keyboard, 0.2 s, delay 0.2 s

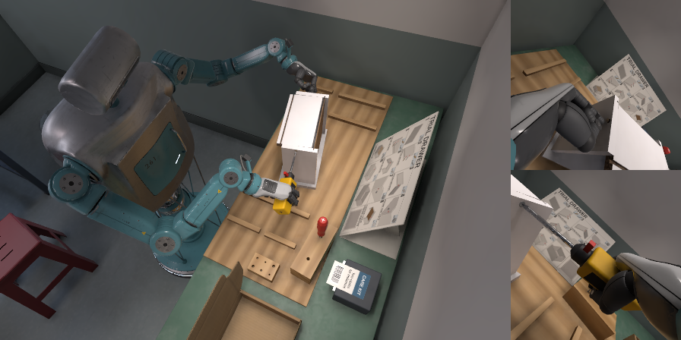R -2 987 474, 31 95 -6, 90 -31 -29, 0, tips 20 54 100, 24 52 114, 5 40 99. L 93 954 888, 2 15 -99, -88 -48 -9, 0, tips 21 -44 80, 17 -48 125, 6 -44 75. Base. Camera 1172, -9 85 52, 99 11 0

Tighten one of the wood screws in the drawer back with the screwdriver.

R> d1 w2 L> s3
